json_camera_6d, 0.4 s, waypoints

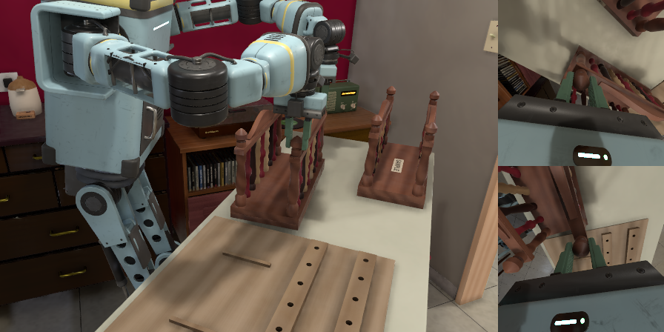R 113 -54 973, -2 90 43, 93 17 -33, 28. L 228 -196 1279, -1 91 42, -5 42 -91, 28. Base. Camera 585, 2 -91 -42
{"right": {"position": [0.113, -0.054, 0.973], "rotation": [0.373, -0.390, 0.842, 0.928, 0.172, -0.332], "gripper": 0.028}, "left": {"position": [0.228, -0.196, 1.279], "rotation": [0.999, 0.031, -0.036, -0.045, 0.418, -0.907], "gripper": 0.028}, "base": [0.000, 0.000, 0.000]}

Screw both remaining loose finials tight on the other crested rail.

{"right": {"position": [0.114, -0.052, 0.973], "rotation": [0.379, -0.388, 0.840, 0.925, 0.175, -0.337], "gripper": 0.000}, "left": {"position": [0.229, -0.195, 1.280], "rotation": [0.572, 0.354, -0.740, -0.820, 0.235, -0.522], "gripper": 0.000}, "base": [0.000, 0.000, 0.000]}
